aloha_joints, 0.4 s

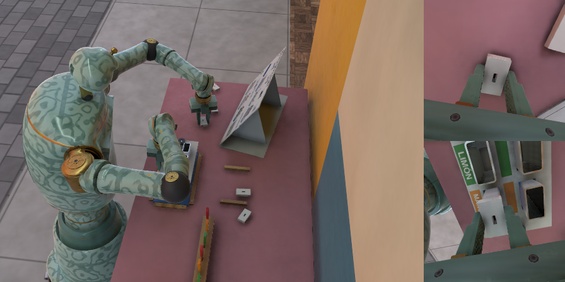R joints 112 29 -94 132 -114 102 -7, 343 -80 942, -1 0 -100, 98 -22 -1, 28. L joints 90 52 -88 101 113 -101 -3, 512 271 837, 0 0 -100, 99 11 0, 28. Torso joints 246. Base. Camera 386 -1251 2244, 8 70 -71, 100 -10 1
[1.573, 0.908, -1.543, 1.762, 1.971, -1.761, -0.057, 0.26, 1.957, 0.504, -1.642, 2.299, -1.990, 1.780, -0.119, 0.26, 0.246, 0.000, 0.000, 0.000]

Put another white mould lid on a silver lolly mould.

[1.573, 0.908, -1.543, 1.761, 1.971, -1.761, -0.057, 0.17, 1.935, 0.502, -1.664, 2.303, -2.018, 1.763, -0.105, 0.00, 0.246, 0.000, 0.000, 0.000]
